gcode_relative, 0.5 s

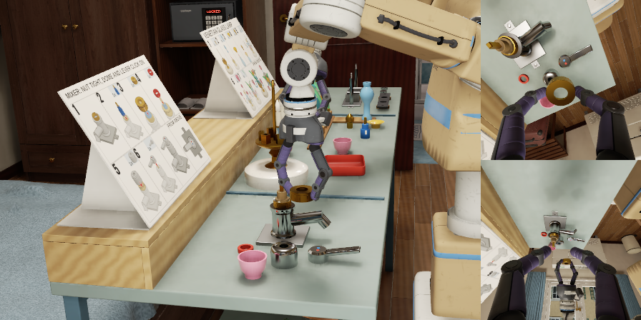R 381 -37 227, -1 57 -82, -100 0 0, 31, tips 0 -24 146, 0 23 147. L 344 244 153, 0 0 -100, -89 46 0, 40, tips 0 28 145, 0 -28 146. Base. Camera 153 1409 589, 24 -92 -30, -97 -24 -5

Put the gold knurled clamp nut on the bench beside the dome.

T1 G91 G1 X20.9 Y99.3 Z-30.6 A0.0 B0.0 C0.0 S31.0
T2 G91 G1 X-27.7 Y53.8 Z-73.3 A-0.3 B-0.4 C-22.7 S25.0
